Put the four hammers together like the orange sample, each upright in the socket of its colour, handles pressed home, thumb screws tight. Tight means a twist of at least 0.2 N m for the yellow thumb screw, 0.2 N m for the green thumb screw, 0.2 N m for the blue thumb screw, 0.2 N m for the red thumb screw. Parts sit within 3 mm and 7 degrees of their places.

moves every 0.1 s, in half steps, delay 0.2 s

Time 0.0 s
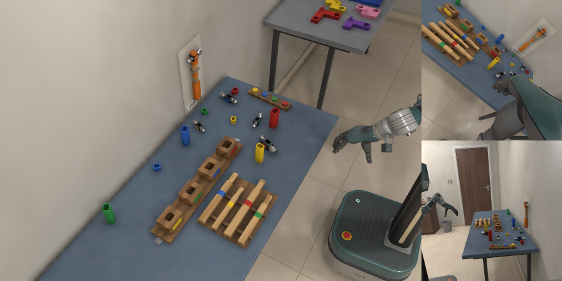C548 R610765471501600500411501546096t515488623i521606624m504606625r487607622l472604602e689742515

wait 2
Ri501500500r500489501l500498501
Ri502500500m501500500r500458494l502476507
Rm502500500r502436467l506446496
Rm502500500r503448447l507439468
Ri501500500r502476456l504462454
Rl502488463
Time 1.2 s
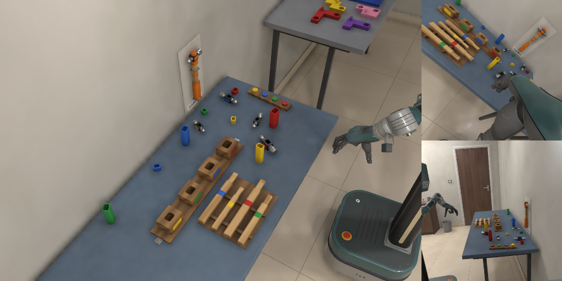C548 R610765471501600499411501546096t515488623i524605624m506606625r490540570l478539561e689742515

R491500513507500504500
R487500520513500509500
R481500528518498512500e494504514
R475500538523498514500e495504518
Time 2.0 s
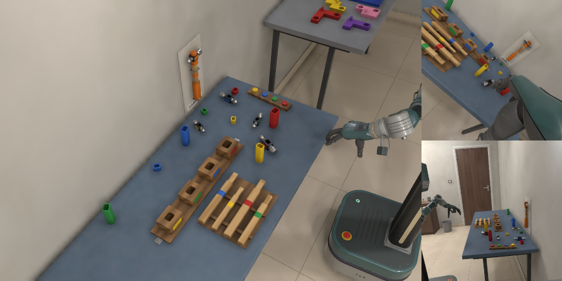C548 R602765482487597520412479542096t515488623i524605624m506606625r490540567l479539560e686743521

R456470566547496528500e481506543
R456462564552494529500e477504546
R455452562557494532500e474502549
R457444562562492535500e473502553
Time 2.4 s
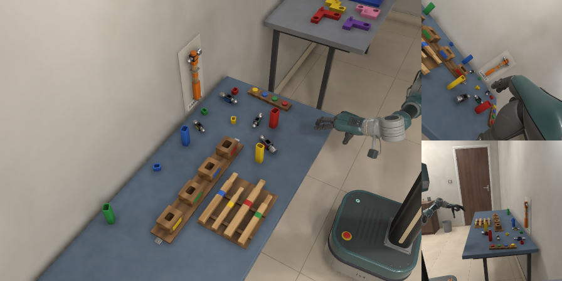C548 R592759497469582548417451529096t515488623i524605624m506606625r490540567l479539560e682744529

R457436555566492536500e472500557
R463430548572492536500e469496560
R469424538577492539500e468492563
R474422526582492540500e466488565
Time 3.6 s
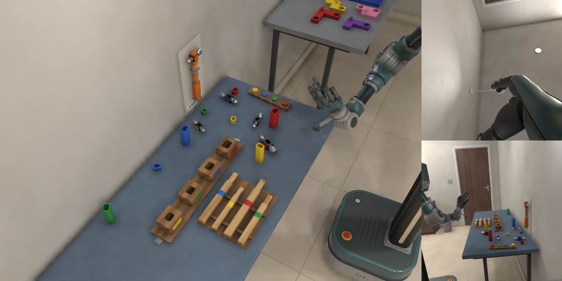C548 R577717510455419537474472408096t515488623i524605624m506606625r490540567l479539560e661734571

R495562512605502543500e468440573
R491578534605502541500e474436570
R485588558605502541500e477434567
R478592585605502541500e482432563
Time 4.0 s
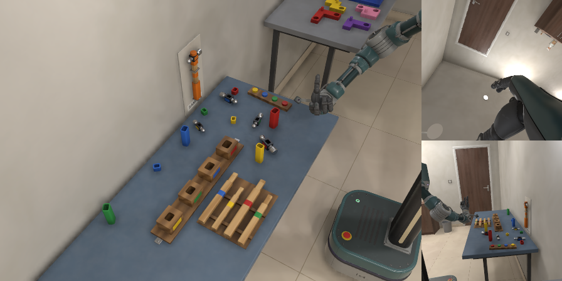C548 R578727508484407467473536411096t515488623i524605624m506606625r490540567l479539560e654722586

R473592613602502540500e486430560
R470586639599502537500e486430556
R468574660596502533500e494430552
R467558679594500532500e498432544
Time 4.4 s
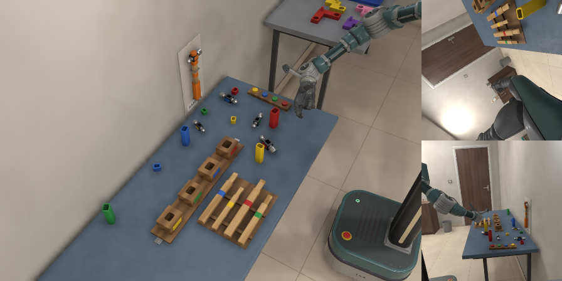C548 R573749527505454412454577456096t515488623i524605624m506606625r490540567l479539560e651707599

R471540695593500528500e501432541
R476520706590500525500e504434538
R482502711585500522500
R490484710580500519500
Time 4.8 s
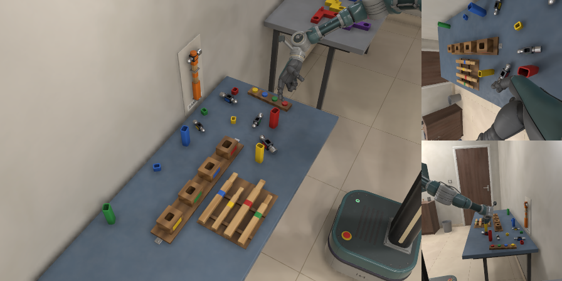C548 R567763566508521403436576511096t515488623i524605624m506606625r490540567l479539560e652693608

R499468706575500515500
R507456697572500511500
R514446683567500508500
R520438669560502506500
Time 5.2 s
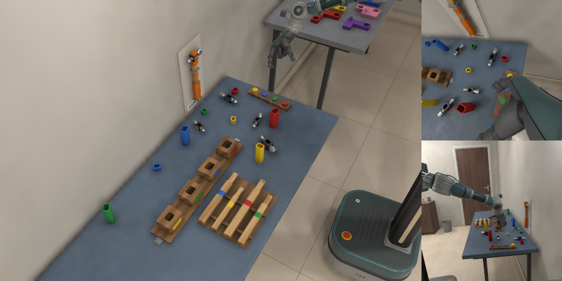C548 R564761613503571429427550547096t515488623i524605624m506606625r490540567l479539560e655680614

R526434653555502503500e516470514
R530432637550502501500
R531436618544502500500
R530440602537502500500
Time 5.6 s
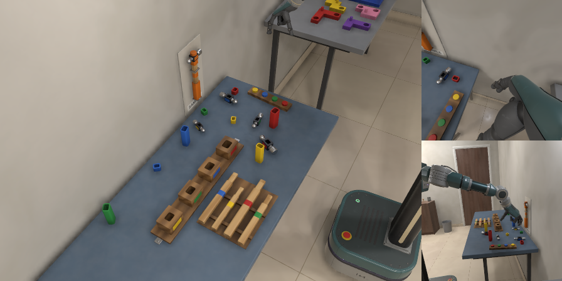C548 R568749650499594465426523563096t515488623i524605624m506606625r490540567l479539560e659672617

R529446583531502498500
R527452567526502497500
R522462550522500498500
R517472533516500500500
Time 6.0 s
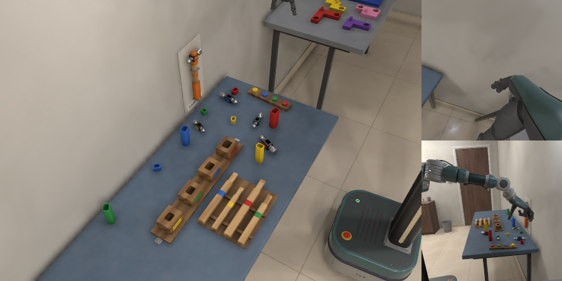C548 R575736675499600492427505568096t515488623i524605624m506606625r490540567l479539560e662666619

R512482520
R506492507504502499500
hold
R502498493
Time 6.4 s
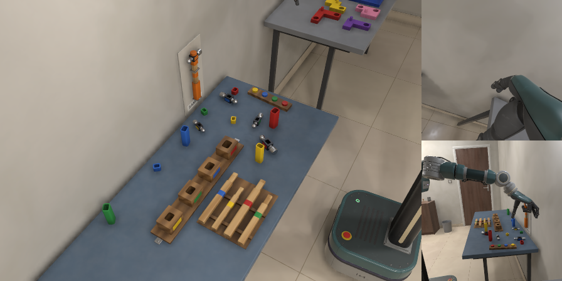C548 R577732681500600499427500568096t515488623i524605624m506606625r490540567l479539560e663665619

hold
Rt500501500i500497501m500499500
R500502484t500506501i500490501m500493500
R496508470t500511501i500485501m500488500
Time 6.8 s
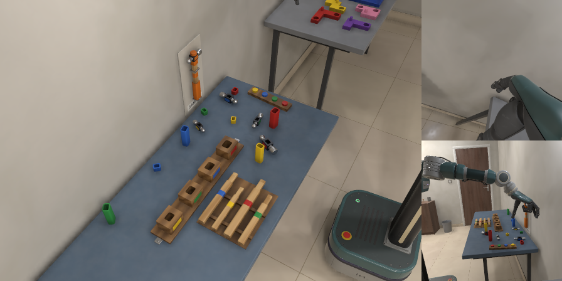C548 R577733681500600500428500569096t515488623i524605624m506606625r490540567l479539560e663665619

R491520444t500514501i500488500m500488500
R486532419t500513500i500490500m500488500
R481538402t500512500i500489500m500488500
R481540395t500513500i500489500m500488500
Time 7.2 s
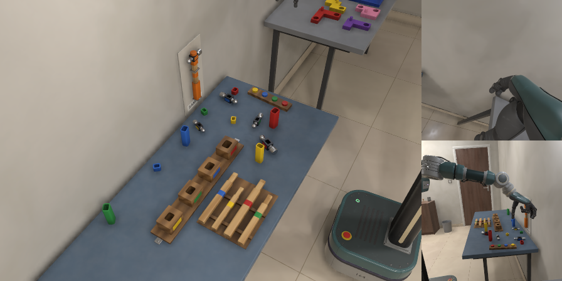C548 R576736673500600500428500569077t515501624i524590625m506594625r490540567l479539560e666664620

R481540393t500512500i500490500m500488500
R483540393t500504500i500495500m500495500
R483538393t500503500m500495500
R483536395t500501500i500498500m500499500r500500499
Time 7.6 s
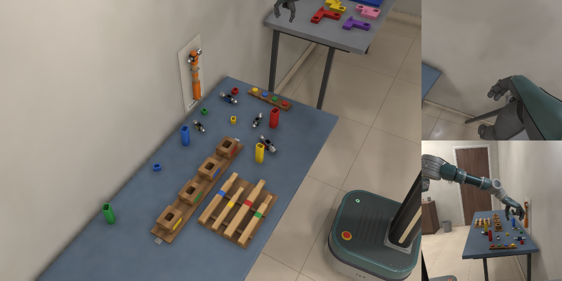C548 R571745652500600500427500569048t515515624i524577626m506579625r490540567l479539560e665665620

R483536393t500508499i500495499m500495499r500500498l500500499
R483536393t500502500i500499500m500499500r500500499l500501500
R485536394i500501500l500500501
R485538394l500500501
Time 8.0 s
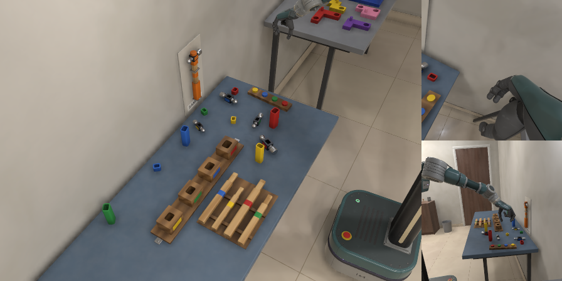C548 R568753630500600500428500569040t515519624i524573625m506575625r490540566l479539559e661668618

R483540395
R481544395500498500500
R482546397
R484546399
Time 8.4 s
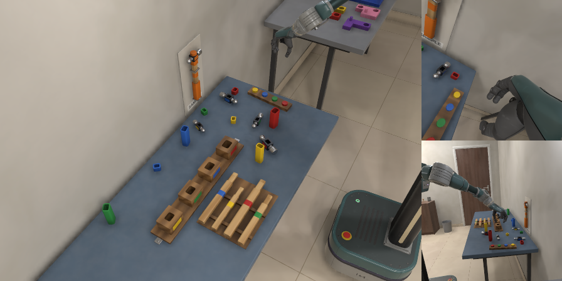C548 R564761608500600500428500569043t515518624i524575625m506576625r490540566l478539560e652675614

R484548399
R484550399
R483550401
R483550403
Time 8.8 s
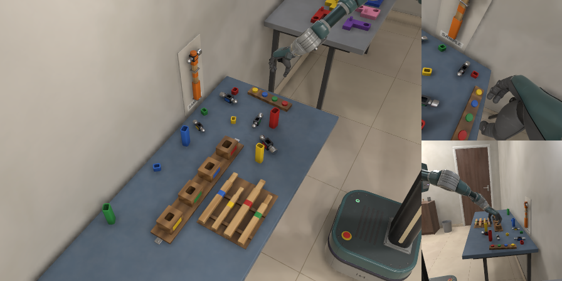C548 R561771587500600500427500568043t515518624i524575625m506576625r490540566l478539560e641684605

R486550411
R487548423
R491540446
R496530472
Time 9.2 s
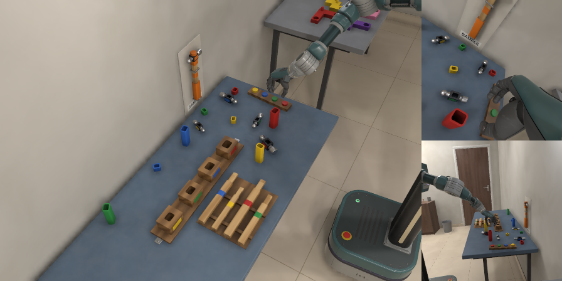C548 R557782568500600500427500568043t515518624i524575625m506576625r490540566l478539560e633693593

R499516490
hold
hold
R501498498
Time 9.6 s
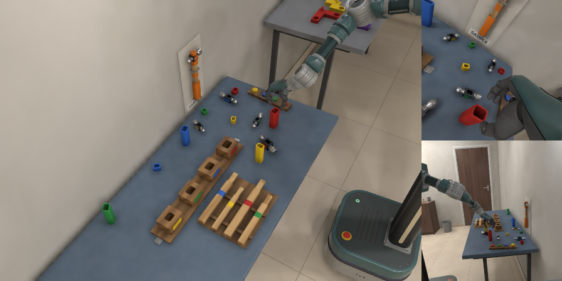C548 R556788562500600500427500568043t515518624i524575625m506576625r490540566l478539560e631696590

hold
hold
R501498498
R501498496
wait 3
R502510499
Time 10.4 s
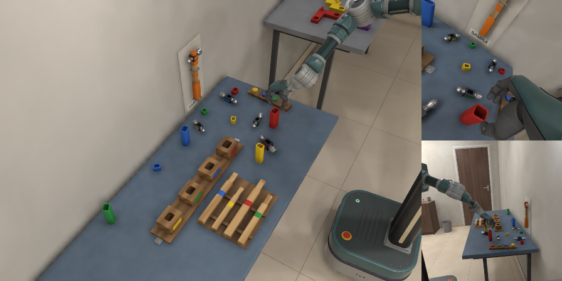C548 R556787562500600500427500568043t515518624i524575625m506576625r490540566l478539560e631696590

R500522500
R499536498
R498544499501500502500
R499544498
R500536500t500503500i500497500m500497500
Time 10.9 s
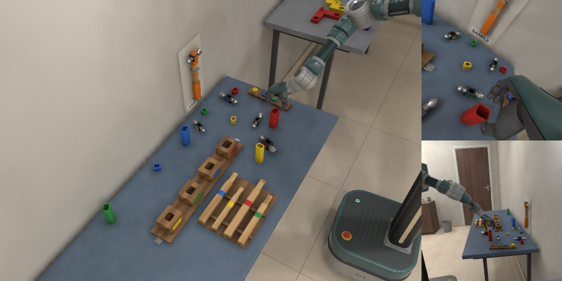C548 R556794563500600500427500568043t515518624i524575625m506576625r490540566l478539560e631700587

R502526499t500505499m500498499l500500499
R501518498t500502500i500498500m500498500l501500500
Rt500505499i500498499m500497499l501500500
Rt500499500i501500500m500499500
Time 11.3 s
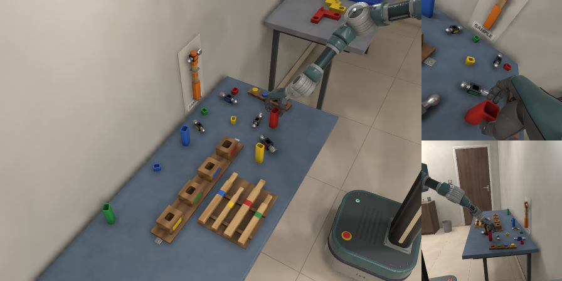C548 R556800563500600500427500568037t515521624i524573625m506574625r490540566l478539559e631703583

Ri500501500
Rt500503501i500497501m500496501
Rt500503500i500495500
Rt500504500i500495500m500496500
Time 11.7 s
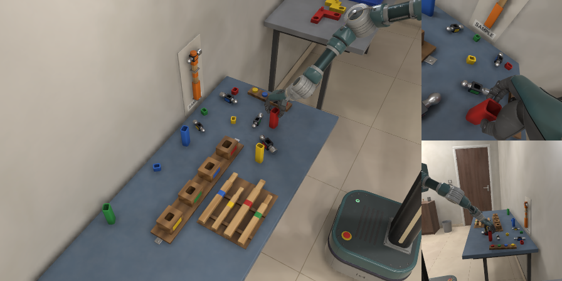C548 R556801563500600500427500568036t515522624i524572625m506572625r490540566l479539560e631703583

Rt500504500i500494500m500495500
Rt500499500i500495500m500495500
Rt500501500i500499500m500499500
R501500498t501509498i499497499m500498498r500500499l500500499
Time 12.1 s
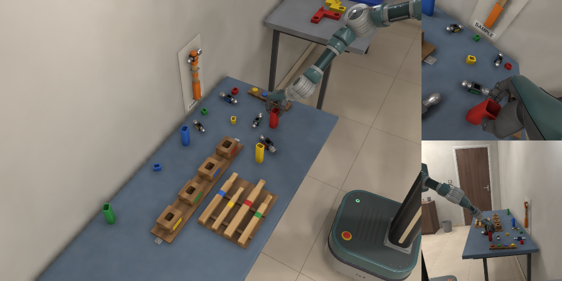C548 R556801563499600500427499568028t515524625i524566626m506567626r490540566l479539560e631703583

Rt502518495i499495498m500495497r500500497l500500497
Rt502521494i499491497m500492497
Rr500500497l501500497
Ri498489497m500490497r500500497l501501498
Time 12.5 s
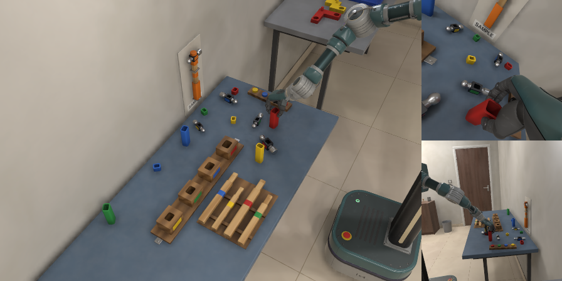C548 R556801563500600500427500568025t516527624i524567625m506567625r490540563l479539557e631703583

Rl501501498
Rr500500497l500500498
Rt501519495i499490497l500500498
Rr500501497l500500498
R502492499
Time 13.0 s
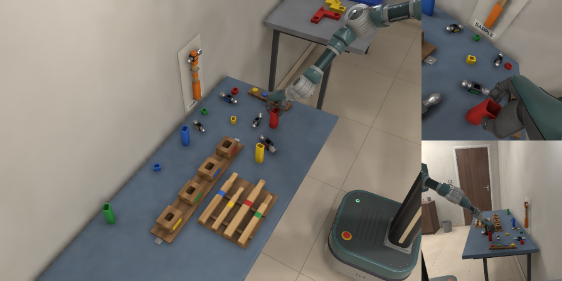C548 R556801563500600500427500568025t515526624i524566625m506566625r490540559l479540554e631703583

R502480499r500501498l500501498
R502466514
R506454538
R511444563r500501499l500501499
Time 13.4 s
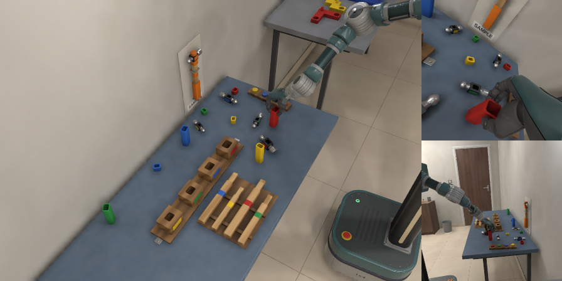C548 R556796565499600500427499568025t515526624i524566625m507566625r490541557l478541552e631701586

R513436577
R515430583
R515428585500496500500r499501499
R515428583500492500500
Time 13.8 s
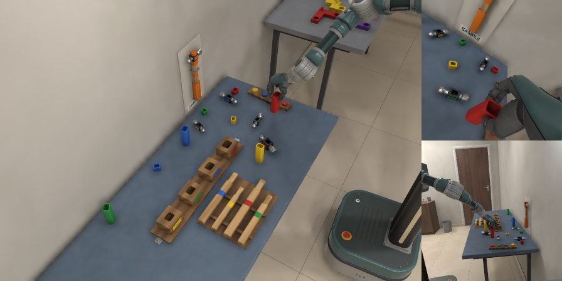C548 R558785580499600500427499568025t515526624i524566625m507566625r490542556l478542551e638691599

R514426581500492500500
R516424581500490500500
R516424581500490500500
R518424578500490500500
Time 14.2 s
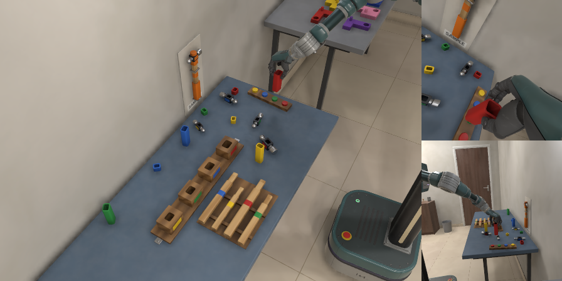C548 R562767600499600500422499563025t515526624i524566625m507566625r490543556l478542551e648679611

R517422576499490498500
R519420576499490498500
R519420576500488500500
R518418574500488500500
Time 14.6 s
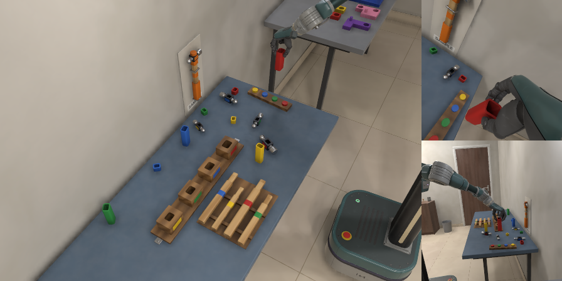C548 R565751617500600499418500557025t515526624i524566625m507566625r490543556l478542551e659668618

R518416574500490500500
R517416570502490499500
R519416569502490499500e533462507
R517422562500492500500
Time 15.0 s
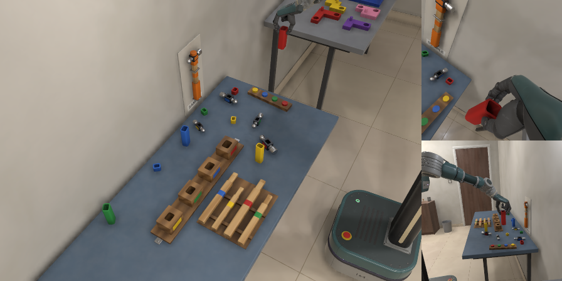C548 R568736631500600500414500551025t515526624i524566625m507566625r490543556l478542551e668660621

R515430554500492500500
R513446540
R510458528502496499500
R506474515
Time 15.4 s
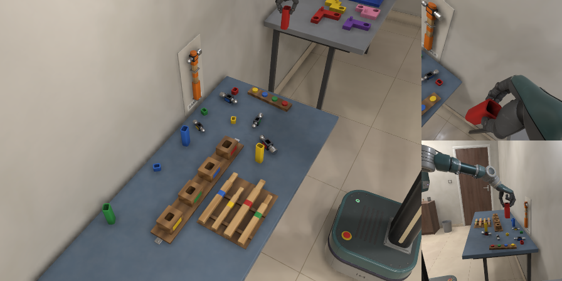C548 R571722643500600499411500546025t515526624i524566625m507566625r490543556l478542551e674654622

R503488503
R501496498500500500500
hold
hold
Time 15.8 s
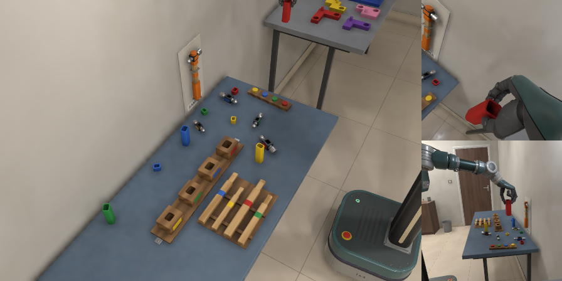C548 R572719646500600500411500546025t515526624i524566625m507566625r490543556l478542551e674653622

B500502500
B500506499
B501513499
B501521498
